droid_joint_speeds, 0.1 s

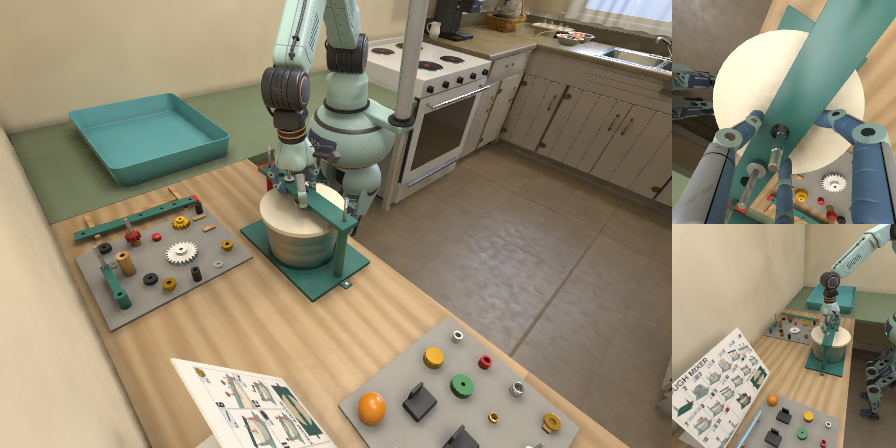R joints -33 36 90 2 55 32, 423 306 185, -13 1 -99, 99 0 -13, 66, tips 0 -35 156, 38 23 146, -37 23 146. Torso joints 306. Base. Camera 844 833 661, -55 -53 -64, -73 68 7

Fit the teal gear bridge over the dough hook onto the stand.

[0.01, 0.03, -0.03, 0.00, 0.01, -0.01, 0.63, 0.000, -0.086, 0.015, 0.010, 0.011, -0.004, 0.000, 0.011, -0.012, 0.000, 0.000, 0.000, 0.00]
